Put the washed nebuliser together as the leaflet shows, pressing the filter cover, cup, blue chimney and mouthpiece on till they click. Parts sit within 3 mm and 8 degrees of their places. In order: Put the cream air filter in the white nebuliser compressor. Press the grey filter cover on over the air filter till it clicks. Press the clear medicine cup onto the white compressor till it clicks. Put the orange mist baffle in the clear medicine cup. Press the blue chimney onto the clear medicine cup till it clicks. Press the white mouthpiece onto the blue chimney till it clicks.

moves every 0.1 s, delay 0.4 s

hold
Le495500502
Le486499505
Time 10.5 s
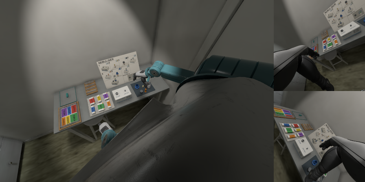C555 R509648377500600500426500568096t515488623i521606624m504606625e586585321 L464659292500600500574500433096t515512623i521394624m504394625e461611204

Le482498506
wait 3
B501500499
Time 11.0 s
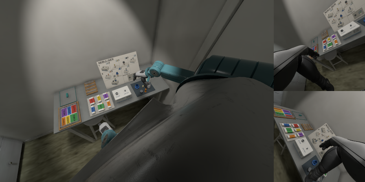C555 R509648377500600500426500568096t515488623i521606624m504606625e586585321 L464659292500600500574500433096t515512623i521394624m504394625e457610206

B507497491
B518492476
B530487461
B540483449
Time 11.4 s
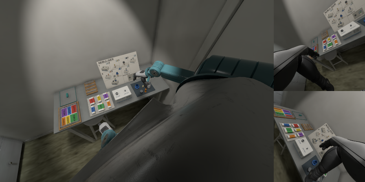C555 R509648377500600500426500568096t515488623i521606624m504606625e586585321 L464659292500600500574500433096t515512623i521394624m504394625e456610206

B546480440
B550478434
B551477432
B550477434
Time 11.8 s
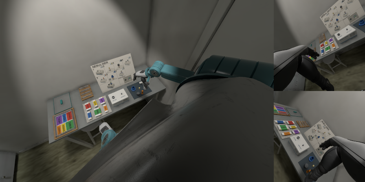C554 R509648377500600500426500568096t515488623i521606624m504606625e586585321 L464659292500600500574500433096t515512623i521394624m504394625e456610207

B546479440
B539483449
B529488461
B518492476
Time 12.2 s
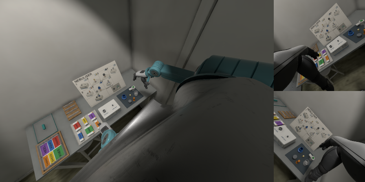C555 R510648377500600500426500568096t515488623i521606624m504606625e586585321 L464659292500600500574500433096t515512623i521394624m504394625e456610206

B507497491
hold
hold
hold
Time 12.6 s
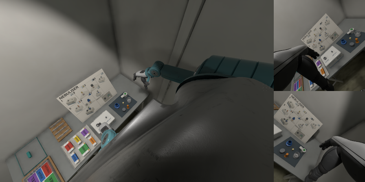C555 R510648376500600499426500568096t515488623i521606624m504606625e587585320 L464659292500600500574500433096t515512623i521394624m504394625e456610205

hold
hold
hold
hold
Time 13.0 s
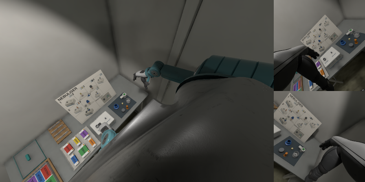C554 R509648377500600500426500568096t515488623i521606624m504606625e586585321 L464659292500600500574500433096t515512623i521394624m504394625e456610207

hold
hold
Ri501500500m501500500
Ri502500500m502500500
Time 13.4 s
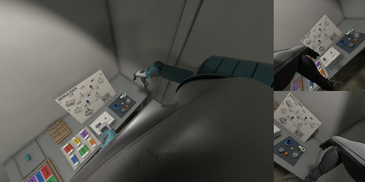C555 R509648377500600500426500568096t515488623i521606624m504606625e586585321 L464659292500600500574500433096t515512623i521394624m504394625e456610206

hold
hold
Ri501500500
hold
hold
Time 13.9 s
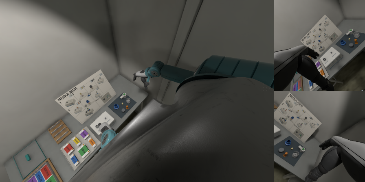C555 R509648377500600500426500568096t515488623i523605624m506606625e586585321 L464659292500600500574500433096t515512623i521394624m504394625e456610206

R500483500t500502501i500494501m500497500 L488490498502504501500
R499466500500499500500t500508501i500489501m500492500 L475479496503509501500
R496455499500496500500t500512501i500486501m500488500 L466471495504512502500
R489454499500494500500t500513501i500488500m500488500 L462468494505513502500
R473467500500493500500i500489500m500488500 L462467494506514502500
R457484500500493500500t500505499i500489500m501488500 L461467495506514502500e455485480
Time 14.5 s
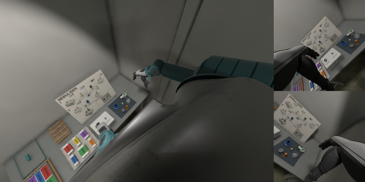C555 R509641377500600500426500567096t515490624i524599625m506603625e588582322 L459655291499600502570502428096t515512623i521394624m504394625e450610203

R448495501500494500500t500503498i500489500m501488500 L460467495505513502500e454481482
R445499500500494500500t500507499i500489500m500488500 L460468494505513502500e456477481
R446499499500494500500t500510500i500488500m500488500 L461468494505513502500
R450499499500494501500t500511500i500495500m500488500 L462467494505514502500
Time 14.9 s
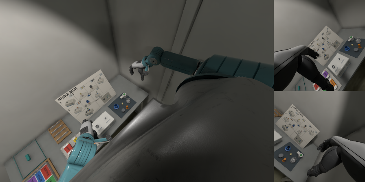C555 R499627376500600500420500560067t515504625i524584626m506588625e583578331 L442641289497599511553511416096t515512623i521394624m504394625e433606194

R459499500500495501500t500511500i500494500m500495500 L462467494506514502500
R469500500501496501500t500511500m500495500 L461467494506514502500
R483500500t500507500i500499500m500499500 L461468494505513502500
R495500500t501510498i500493498m500492498 L462468494505513502500
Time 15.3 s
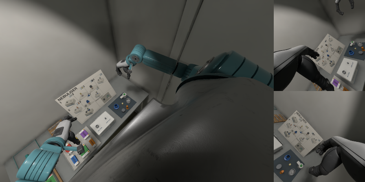C555 R476627376500600500415501552044t515513625i524571626m507573625e563586336 L426626287497598519535519408096t515512623i521394624m504394625e415595186

R500500500500500500500t500501500i500499500m500498500 L464469494505513502500
R501500500t500503500i500498500m500498500 L465470495505512502500
Rt501515497i499494499m499494498 L469474496504511501500
Rt499501500i500501500m500502500 L475480496503509500500
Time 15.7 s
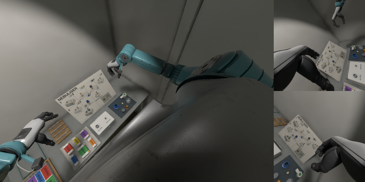C555 R468626376500600500413500549029t516524624i524567625m507568625e555587337 L409612284498596527515527405096t515512623i521394624m504394625e402578176

L486488498502505500500
L496496499
Rt500497501
hold
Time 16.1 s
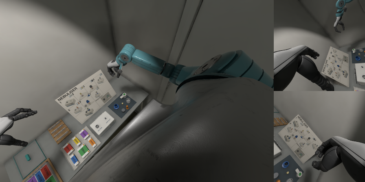C555 R468627376500600500413500549014t516533623i523562625m506563624e555587337 L396601282501594534499534406096t515512623i521394624m504394625e396565172

hold
hold
R500501500 L500501500
R500504500e499504499 L500504500e500503500
R500508500e499508499 L500508500e500509500
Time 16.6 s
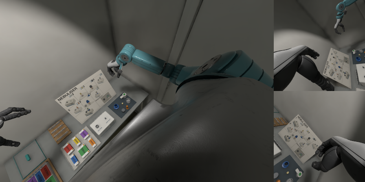C555 R468626376500600500413500549026t515526625i524567625m507568625e555587337 L395600282501594534497534406096t515512623i521394624m504394625e395564171

R500511500e500512500 L500511500e501514500
R500514500e500515501 L500514500e501518500
R500518500e500519501 L500518500e501521500
R500521500e500521500 L500522500e501524500
R500524500e500522499 L500525500e501525500
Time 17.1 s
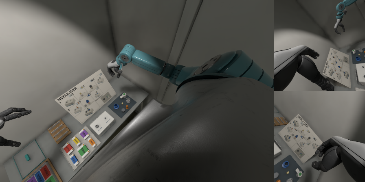C555 R468627376500600500413500549026t515526625i524567625m507568625e555589337 L395600282501594534497534406096t515512623i521394624m504394625e396566172

R500526500e500522499 L500527500e502525500
R500524500e500521500 L500523500e501523500
R500521500e500520501 L500520500e500522500
R500521500e499521500 L500521500e500522501
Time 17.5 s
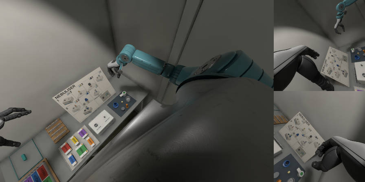C555 R468627376500600500413500549026t515526625i524567625m507568625e555589337 L395600282501594534497534406096t515512623i521394624m504394625e396567171

R500520500e499521500 L501521501e500522501
R500520500e500520501 L500520501e500522501
R500520500e500520501 L500519500e500521500
R500521500e500520501 L500521500e500521500
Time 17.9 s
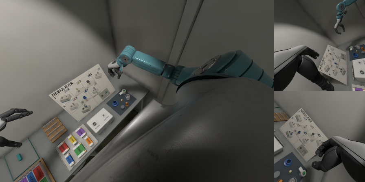C555 R468628376500600500413500549026t515526625i524567625m507568625e555589336 L395601282501594534497534406096t515512623i521394624m504394625e397568171

R500520500e500520501 L500521500e500521500
R500520500e500520501 L500520500e500522500
R500519500e500521501 L500519500e500521500
R500521500e500521501 L500521500e500522500
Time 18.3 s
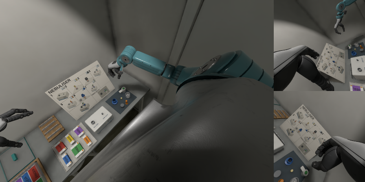C555 R468629375500600500413500549026t515526625i524567625m507568625e556589336 L395602282501594534497534406096t515512623i521394624m504394625e397569171

R500521500e500521501 L500521500e500522500
R500521500e500521501 L500520500e499522500
R500521500e500522501 L500521500e499522500
R500523500e500522501 L500523500e499523500
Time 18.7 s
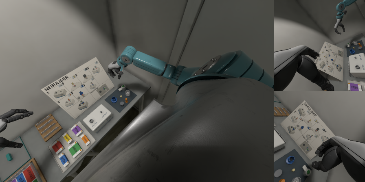C555 R469628375500600500413500549026t515526625i524567625m507568625e556589336 L396602281501594534497534406096t515512623i521394624m504394625e398569171

R500521500e500521501 L500522500e499523500
R500521500e500521501 L500521500e499522500
R500522500e500521501 L500522500e499522500
R500521500e500521501 L500520500e499522500
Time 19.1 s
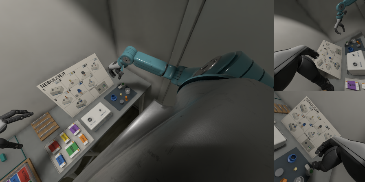C555 R470628374500600500413500549026t515526625i524567625m507568625e557589336 L397602281501594534497534406096t515512623i521394624m504394625e398570170

R500520500e500521502 L500520500e499521500
R500521500e500521502 L500522500e499522500
R500521500e500521502 L500521500e499522500
R500521500e500521501 L500521500e499522500
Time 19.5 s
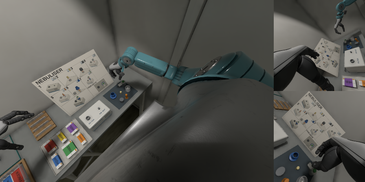C555 R471629373500600500413500549026t515526625i524567625m507568625e559589335 L398602280501594534497534406096t515512623i521394624m504394625e399570169

R500521500e500521501 L500521500e499521500
R500520500e500520502 L500520500e498521500
R500521500e501520502 L500520500e498521500
R500520500e501520502 L500520500e499522500
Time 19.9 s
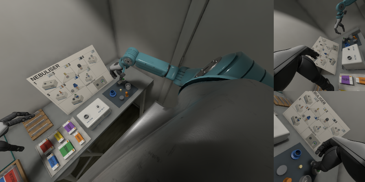C555 R472628372500600500413500549026t515526625i524567625m507568625e560589335 L399601278501594534497534406096t515512623i521394624m504394625e400570168

R500519500e501520502 L500519500e498521500
R500516500e501519503 L500516500e497520500
R500513500e501517504 L499512500e497518500
R500508500e501512503 L500509500e498513500
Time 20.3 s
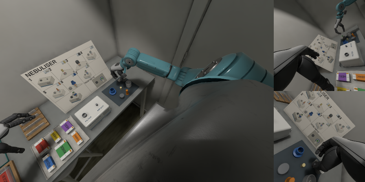C555 R473629371500600500413500549026t515526625i524567625m507568625e562589334 L401602277501594534497534406096t515512623i521394624m504394625e401571166

R500505500 Le500507500
hold
hold
hold
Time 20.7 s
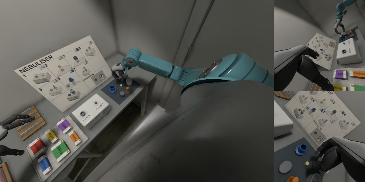C555 R475626369500600500413500549026t515526625i524567625m507568625e564588334 L402599275501594534497534406096t515512623i521394624m504394625e401569165

R500501500
L500501500
R501505500
R501516499
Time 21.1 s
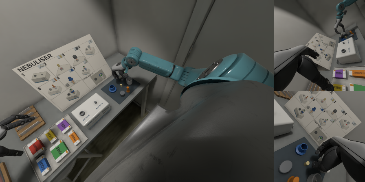C555 R475626369500600500413500549026t515526625i524567625m507568625e564587333 L402599275501594534497534406096t515512623i521394624m504394625e402569165

R501526499499500500500
R500529500
R500527500
R500522499
R500515500
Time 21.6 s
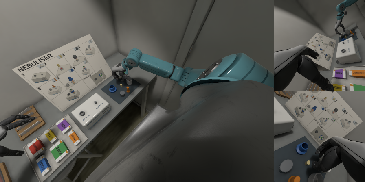C555 R476631369500600500413500549026t515526625i524567625m507568625e564589332 L402599275501594534497534406096t515512623i521394624m504394625e402569165

R500507501
hold
hold
Rt500503500i500499500m500499500
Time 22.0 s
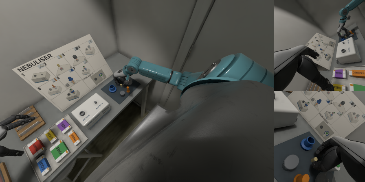C555 R476641369500600499413500549026t515526625i524567625m507568625e563591329 L402599275501594534497534406096t515512623i521394624m504394625e402569165

Rt500506500i500495500m500493500
Rt500506500m500491500
Rt500505500i500495500m500495500
Rt500505500i500495500m500496500
Rt500503499i500499500m500499500
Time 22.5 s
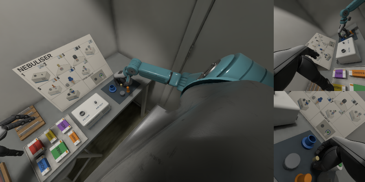C555 R476642369500600500413500549022t515529625i524565625m507566625e563592329 L402599275501594534497534406096t515512623i521394624m504394625e402569165

Rt500501500i500499500
Rt500502499i500499499
Rt500503499m500499499
hold
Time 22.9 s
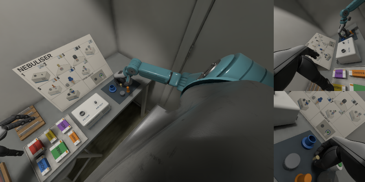C555 R476642369500600500413500549011t515534625i524560625m507560625e563592329 L402599275501594534497534406096t515512623i521394624m504394625e402569165

Ri500499500
Rt500502500m500499500
hold
hold
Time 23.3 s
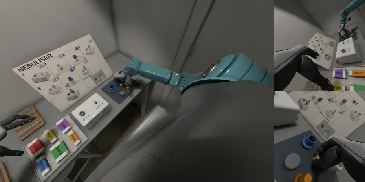C555 R476642369500600500413500549010t515535624i524560625m507559625e563592329 L402599275501594534497534406096t515512623i521394624m504394625e402569165

hold
R499488498
R497476495
R490469487499500499500
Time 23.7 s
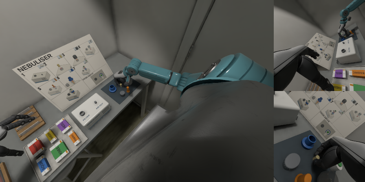C555 R476642369500600500413500549010t515535624i524560625m507559625e563592329 L402599275501594534497534406096t515512623i521394624m504394625e402569165

R483469478499500498500
R477474469499500497500
R473479464498500497500
R471481462498500497500
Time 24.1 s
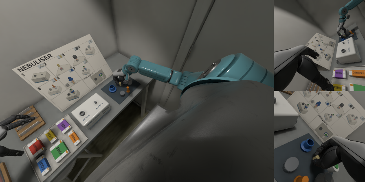C555 R474634366500600499413501549010t515535624i524560625m507559625e563590331 L402599275501594534497534406096t515512623i521394624m504394625e401569165

R470482461498500497500
R470483461498500497500
R471484461497500497500
R471486461497500497500
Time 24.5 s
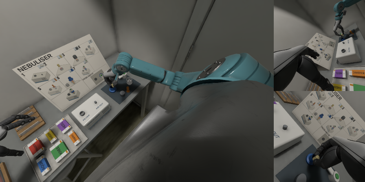C555 R463624351505600497413505549010t515535624i524560625m507559625e551593331 L402599275501594534497534406096t515512623i521394624m504394625e402569165

R470489460498500497500
R469493459498500497500
R469496459498500497500
R470498461498499497500e464490494
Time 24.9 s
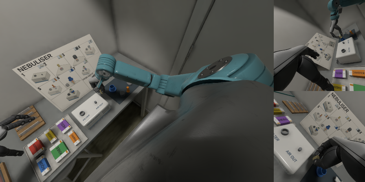C555 R451617334509599494414511549010t515535624i524560625m507559625e534595328 L402599275501594534497534406096t515512623i521394624m504394625e402569165

R473501464499499497500e469483504
R481508475499500498500e480485505
R489514485498500498500e490492503
R495511493e497497502
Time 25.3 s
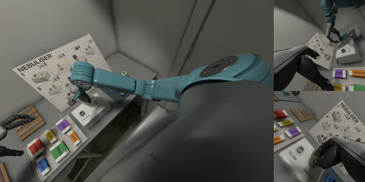C555 R438614317514599491414516549010t515535624i524560625m507559625e517593322 L402599275501594534497534406096t515512623i521394624m504394625e402569165

hold
hold
hold
R501504501
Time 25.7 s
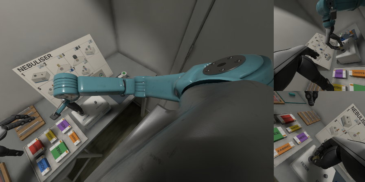C555 R432618309517598490415520548010t515535624i524560625m507559625e511589324 L403599275501594534497534406096t515512623i521394624m504394625e402569165

R501507501
R501507501
R500505500
R499503501
R498501501
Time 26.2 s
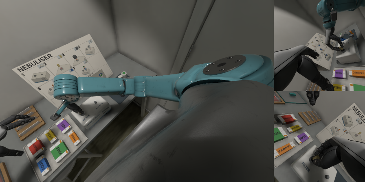C555 R432619309517598490415520548010t515535624i524560625m507559625e512589324 L403599275501594534497534406096t515512623i521394624m504394625e402569165

R498500501501500502500
R499500500502500504500
R501501500504500506500
R503502499505501509500i499498500
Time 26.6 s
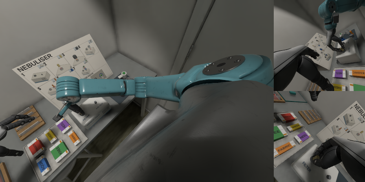C555 R432621309517598490415520548010t515535624i524560625m507559625e512590323 L403599275501594534497534406096t515512623i521394624m504394625e402569165

R504503498506501510500
R505503497506500510500
R503503498
R501503499501500502500
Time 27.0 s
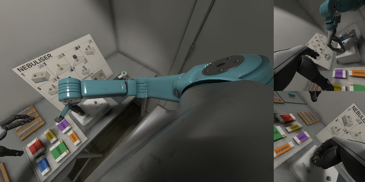C555 R432621309510599494414512549010t515535625i524560625m507559625e516592324 L402599275501594534497534406096t515512623i521394624m504394625e402569165

hold
hold
R500501500
R500500500t500501500i500499500
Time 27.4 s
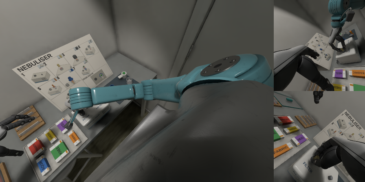C555 R433623309499600500413499550010t515535625i523559626m507559625e520594323 L402599275501594534497534406096t515512623i521394624m504394625e401569165

Rt500499500i500501500m500501500
Rt500498500i500502500
Rt500498500i500503500m500503500
R500499500t500497500i500503500m500503500
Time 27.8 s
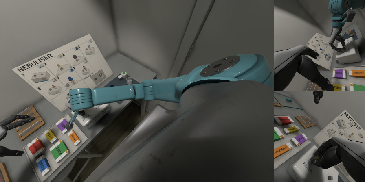C555 R433623309499600500413499550010t515534625i523559626m507559625e520594323 L402599275501594534497534406096t515512623i521394624m504394625e402569165

R500491500t500494500i500505500m500507500
R502482501t500489500i500510500m500511501
R509480508t500486500i500514500m500515501
R517483516
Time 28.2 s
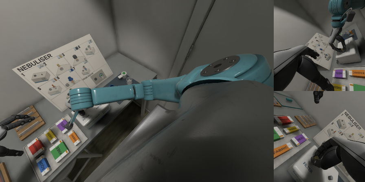C555 R433623309499600500413499550015t515532625i523562626m507561625e520594323 L403599275501594534497534406096t515512623i521394624m504394625e402569165

R527491524m500506500e527494519
R534500530e539494521
R537507532
R537511532
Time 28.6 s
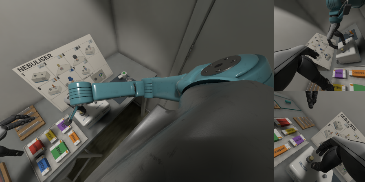C555 R436615312499600500413499550042t515519625i523575626m507576626e522592327 L403599275501594534497534406096t515512623i521394624m504394625e402569165

R537513532500500499500
R536514532
R536515532
R536515531
